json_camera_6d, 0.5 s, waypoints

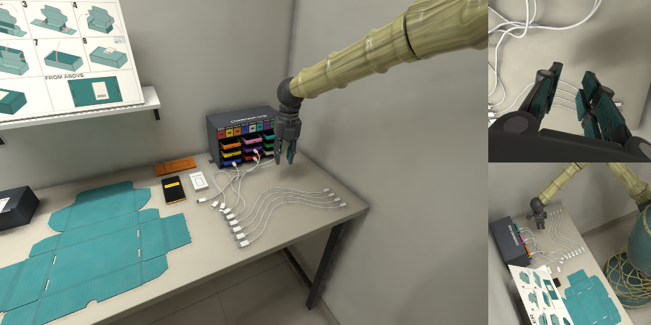R 142 -22 779, 0 83 56, 100 -2 3, 33. Base. Camera 531, 0 -83 -56
{"arm": {"position": [0.142, -0.022, 0.779], "rotation": [-0.034, -0.559, 0.829, 0.999, -0.018, 0.029], "gripper": 0.033}, "base": [0.000, 0.000, 0.000]}

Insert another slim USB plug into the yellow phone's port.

{"arm": {"position": [0.224, 0.009, 0.751], "rotation": [0.644, -0.423, 0.637, 0.765, 0.359, -0.535], "gripper": 0.033}, "base": [0.000, 0.000, 0.000]}
